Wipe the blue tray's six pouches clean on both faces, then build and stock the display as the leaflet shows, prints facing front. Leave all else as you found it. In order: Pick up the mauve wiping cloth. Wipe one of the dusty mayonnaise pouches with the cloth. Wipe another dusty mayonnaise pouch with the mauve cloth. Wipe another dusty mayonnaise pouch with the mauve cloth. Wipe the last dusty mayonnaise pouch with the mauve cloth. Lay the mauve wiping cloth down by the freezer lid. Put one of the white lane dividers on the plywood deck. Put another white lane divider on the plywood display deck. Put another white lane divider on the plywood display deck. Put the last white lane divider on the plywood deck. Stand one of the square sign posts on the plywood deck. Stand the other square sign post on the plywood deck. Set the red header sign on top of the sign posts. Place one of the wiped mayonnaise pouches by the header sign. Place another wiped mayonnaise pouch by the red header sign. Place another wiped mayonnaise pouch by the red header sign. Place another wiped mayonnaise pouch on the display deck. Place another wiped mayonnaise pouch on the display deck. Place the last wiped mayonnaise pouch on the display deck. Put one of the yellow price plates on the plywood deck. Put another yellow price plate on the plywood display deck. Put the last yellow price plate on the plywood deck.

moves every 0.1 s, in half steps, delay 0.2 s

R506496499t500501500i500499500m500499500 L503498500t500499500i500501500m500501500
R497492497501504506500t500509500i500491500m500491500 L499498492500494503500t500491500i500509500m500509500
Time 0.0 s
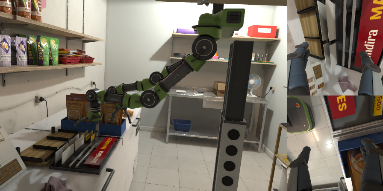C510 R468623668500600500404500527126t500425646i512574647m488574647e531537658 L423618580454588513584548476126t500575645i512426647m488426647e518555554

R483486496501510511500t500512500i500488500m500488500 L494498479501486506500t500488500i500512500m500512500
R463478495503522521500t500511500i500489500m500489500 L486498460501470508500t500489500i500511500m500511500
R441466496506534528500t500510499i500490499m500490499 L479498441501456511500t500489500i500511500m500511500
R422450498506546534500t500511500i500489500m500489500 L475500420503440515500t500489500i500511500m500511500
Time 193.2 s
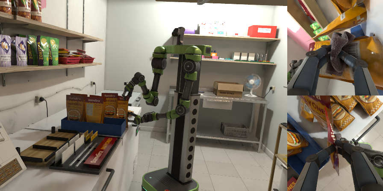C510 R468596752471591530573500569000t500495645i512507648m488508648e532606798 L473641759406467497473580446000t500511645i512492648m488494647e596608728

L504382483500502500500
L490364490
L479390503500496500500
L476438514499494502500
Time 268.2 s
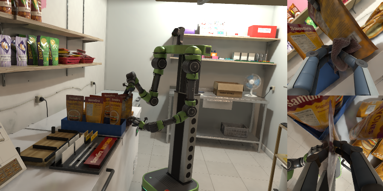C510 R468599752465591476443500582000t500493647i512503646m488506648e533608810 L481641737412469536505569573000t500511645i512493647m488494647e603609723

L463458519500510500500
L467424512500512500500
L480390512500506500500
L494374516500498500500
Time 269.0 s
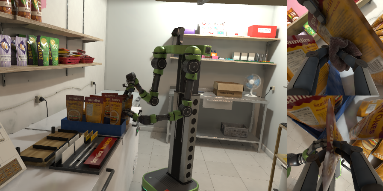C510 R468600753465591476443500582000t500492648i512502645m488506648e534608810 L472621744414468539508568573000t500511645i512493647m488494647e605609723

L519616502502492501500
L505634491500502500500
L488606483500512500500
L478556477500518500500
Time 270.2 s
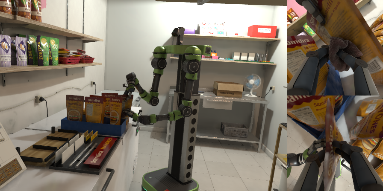C510 R469600753465591476443500582000t500492648i512501644m488505647e534608810 L472621745414468539508568573000t500511645i512493647m488494647e604609723

L520616504
L506634492500502500500
L488606483500512500500
L478558477500518500500
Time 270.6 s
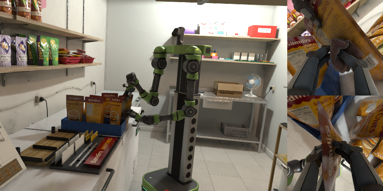C510 R469600753465591476443500582000t500492648i512500644m488505647e534608810 L476632747411467532501568573000t500510644i512493647m488494647e605609723

L474484478500520500500
L476424485500516500500
L487380500500508500500
L499366514500498500500
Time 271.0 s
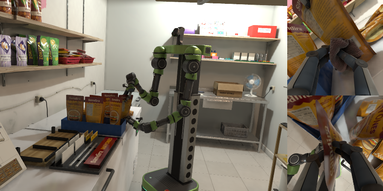C510 R468600752465591476443500582000t500492648i512500644m488505648e534608810 L472640743415467540508568573000t500511645i512493647m488494647e596608721

L514394524500488500500
L524440528500482500500
L531510523502480501500
L529570516502484501500
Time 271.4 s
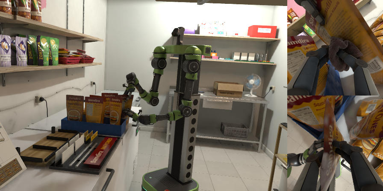C510 R469600753465591476443500582000t500492648i512501644m488505647e534608810 L472621745414468539508568573000t500511644i512493647m488494647e604609723

L520616504502492501500
L506634492500502500500
L490606484500512500500
L479558478500518500500
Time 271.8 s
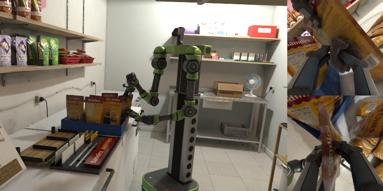C510 R469600753465591476443500582000t500492648i512500644m488505647e534608810 L476631747411467532502568573000t500510644i512493647m488494647e605609723

L475484480501518498500
L477424487500516500500
L487380500500508500500
L497368513500500500500
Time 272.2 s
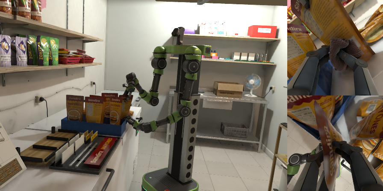C510 R468600752465591476443500582000t500492648i512501644m488506648e534608810 L472639744414467540508568573000t500511645i512493647m488494647e596608721

L512396523500488500500
L524440528502482501500
L531510523502480501500
L529570516502484501500
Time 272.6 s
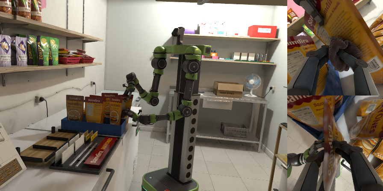C510 R469600753465591476443500582000t500492648i512502645m488506647e534608810 L472620746413468538507568573000t500511644i512493647m488494647e604609723

L519616502
L505634494500500500500
L490606484500510500500
L478558479500518500500
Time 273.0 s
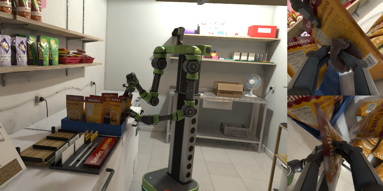C510 R469600753465591476443500582000t500492648i512501645m488506648e534608810 L475631747411467532501568573000t500510644i512493647m488494647e604609723

L475484480500520500500
L477424487500518500500
L487380500500508500500
L498366512500498500500
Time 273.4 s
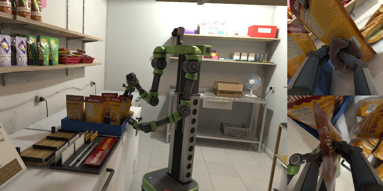C510 R468600752465591476443500582000t500492648i512500644m488505648e534608810 L471637744415467541509568573000t500511645i512493647m488494647e595608721

L512394523500488500500
L522440526500482500500
L529510524502482501500
L527568514502484501500
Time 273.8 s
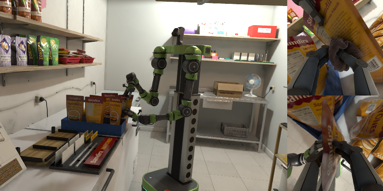C510 R469600753465591476443500582000t500492648i512501644m488505647e534608810 L471621746414468539508568573000t500511644i512493647m488494647e603609723

L519614502502492501500
L508632494500500500500
L496604486500508500500
L493562484500510500500
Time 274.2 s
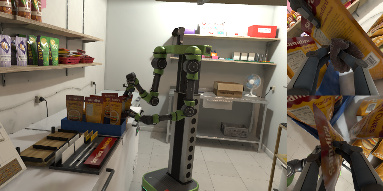C510 R469600753465591476443500582000t500492648i512501644m488505647e534608810 L475631748411467532502568573000t500510644i512493647m488494647e604609723

L506520477
L527496468
L548482457500498497500
L566474451498496496500
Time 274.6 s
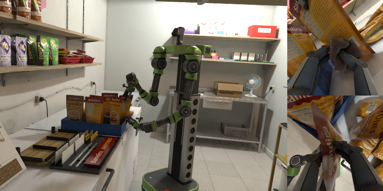C510 R468600752465591476443500582000t500492648i512502645m488505648e534608810 L474642744413467536505568573000t500511644i512493647m488494647e599609722

L579470451495492491500
L584470458490490487500
L575474469489488485500
L560478477492490488500
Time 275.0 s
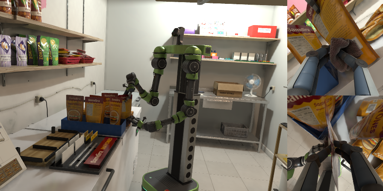C510 R469600752465591476443500582000t500490648i512502645m488504646e534608810 L485638736411471535506569572000t500511645i512493647m488494647e613608725

L537486486495494493500
R502494501
hold
hold
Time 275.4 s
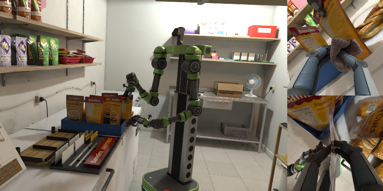C510 R469600752465591476443500582000t500492648i512503646m488506648e534608810 L494635732407479532507573568000t500511645i512493647m488494647e622607729

hold
hold
hold
hold
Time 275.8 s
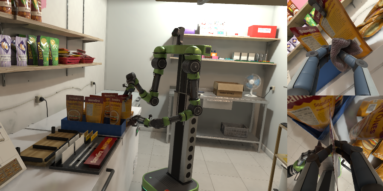C510 R468600752465591476443500582000t500493647i512504647m488507648e534608810 L494635732407479531507573568000t500511645i512493647m488494647e622607729

hold
hold
hold
Rm500479489
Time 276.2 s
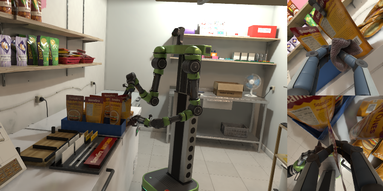C510 R468600752465591476443500582000t500494646i512505647m488508649e534608810 L494635732407479531507573568000t500511645i512493647m488494647e622607729

hold
hold
hold
hold
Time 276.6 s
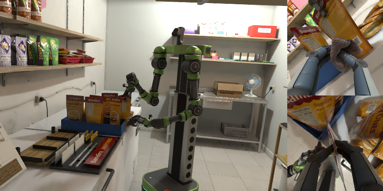C510 R468600752465591476443500582000t500494646i512504647m488508649e534608810 L494635732407479531507573568000t500511645i512493647m488494647e622607729

hold
hold
hold
hold
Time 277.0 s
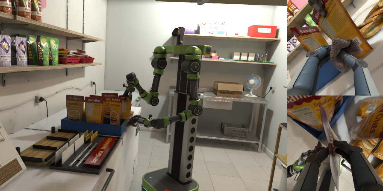C510 R469600752465591476443500582000t500492648i512503646m488507648e534608810 L494635732407479531507573568000t500511645i512493647m488494647e622607729

hold
hold
R504486501 L508498512488496498500
R504480501500502500500 L515496523476492498500
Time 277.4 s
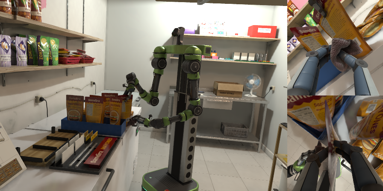C510 R468600752465591476443500582000t500492647i512503646m488507648e534608810 L494635732407479531507573568000t500511645i512493647m488494647e622607729

R504474501500508500500 L523494535461486497500
R504472501500516500500 L528492544451484496500
R506472499500526500500 L532490550444482495500
R506472499500536500500 L532488550441480496500
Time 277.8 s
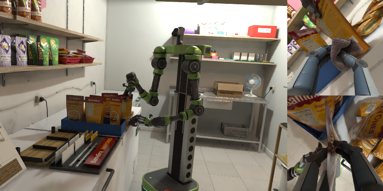C510 R468598752465591477445500583000t500493647i512503646m488507648e532608809 L496635736406485529505582557000t500511645i512493647m488494647e630605728

R506478499500542500500 L527488546446480500500
R506484499499546502500 L521488543451482503500
R504490498499548502500 L514490543454484506500
R504490498499548502500 L507492545455482510500
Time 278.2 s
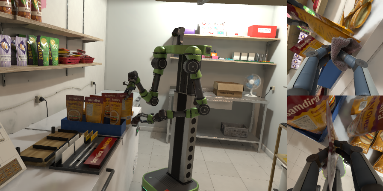C510 R469595752461591485462499593000t500493647i512504647m488506648e533608808 L500635744403496522503596529000t500511645i512493647m488494647e639602718

R503492500499550502500 L500496547456482513500
R503492500499554502500 L492498550455480517500
R504492498499560502500 L485500555452478523500
R504492498500564500500 L480500559450476529500
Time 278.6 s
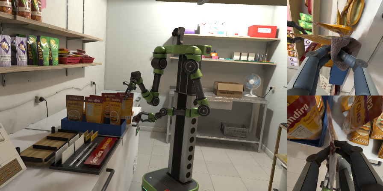C510 R468595752458591496490499600000t500493647i512504647m488506648e535608808 L501634752401496514497600504000t500511645i512493647m488494647e633603708

R504492498500566500500 L478498562448476532500
R503492497499566502500 L476498563448476532500
R504490498499566502500 L478498565449478530500
R504490498499562502500 L481500557454480527500
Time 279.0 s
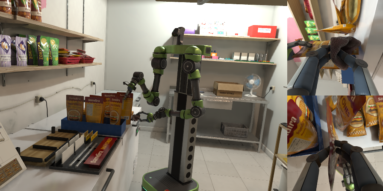C510 R468595752460591512527499596000t500493647i512504647m488506648e535608805 L498635761401484504483595474000t500511645i512492648m488494647e618607711

R504490498499558502500 L486500545464484522500
R503492497499550502500 L491500529477490515500
R503492497500542500500
R504492498502532501500
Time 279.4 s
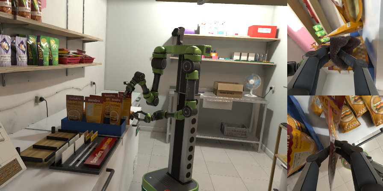C510 R468595752466591525558500581000t500493647i512504647m488506648e532607800 L494635770405469499474582450000t500511645i512492648m488494647e606609720

R504492498502522501500
R504500501
R504510501499506502500
R504520501
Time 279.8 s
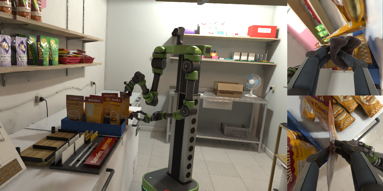C510 R468595752471591531572499569000t500493647i512504647m488506648e531606797 L494635771406467499473580447000t500511645i512492648m488494647e606609721

R504524501
R503516500500500500500
R503506500
hold
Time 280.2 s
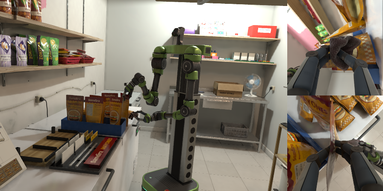C510 R469599752471591531573500568000t500493647i512504647m488506648e533607800 L494635771405467499473581447000t500511645i512492648m488494647e606609721

hold
hold
hold
hold
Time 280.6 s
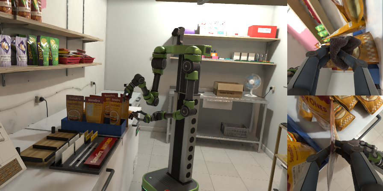C510 R468600752472591531573500568000t500493647i512504647m488506648e533607800 L494635771405467499473581447000t500511645i512492648m488494647e606609721

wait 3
L485508496
R503496500 L465518489497498500500
L440530482497496500500
L427534476
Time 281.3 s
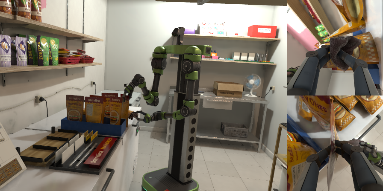C510 R468600752471591531573500568000t500493647i512505647m488506648e533607800 L493636770405467499473581447000t500511645i512492648m488494647e605609722

L431528467
L445516460
L464502455
R506492499 L477490455
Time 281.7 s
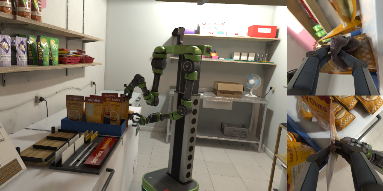C510 R468600752471591531573500568000t500493647i512505647m488506648e533607800 L481641766406467497474580446000t500511645i512492648m488494647e598608727

L489458460500502500500
L497424466500504500500
L493388476500502500500
L486374489
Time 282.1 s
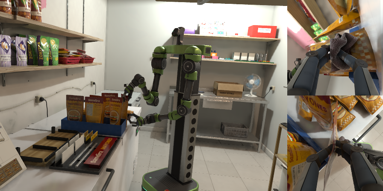C510 R468600752471591531573500568000t500493647i512505647m488506647e533607800 L477638759405467498474580446000t500511645i512492648m488494647e601609725

L478396505500496500500
L473442517499494502500
L477510525500492503500
L484570526
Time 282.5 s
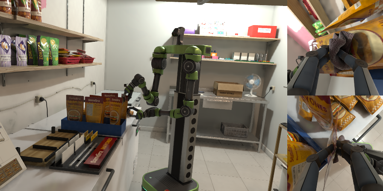C510 R468600752471591531573500568000t500493647i512505647m488506647e533607800 L474620757405468498474580446000t500511645i512492648m488494647e603609723

L496614517
L509632505500500500500
L522606489498504499500
L529558480498506499500
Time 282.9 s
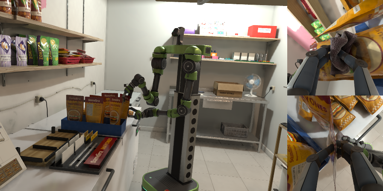C510 R468600752471591531573500568000t500493647i512506648m488506648e533607800 L472631761406467495475580446000t500511645i512492648m488494647e596608728

L528486476498506499500
L519426477500506500500
L506380484500502500500
L492366494
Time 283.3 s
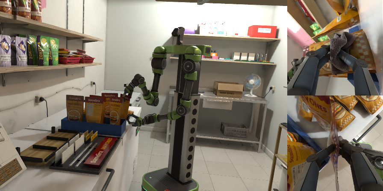C510 R468600752471591531573500568000t500494647i512506648m488507648e533607800 L476637757405467498473580446000t500511645i512492648m488494647e601609725

L479394506500496500500
L473440517500494500500
L477510525499492502500
L485572524
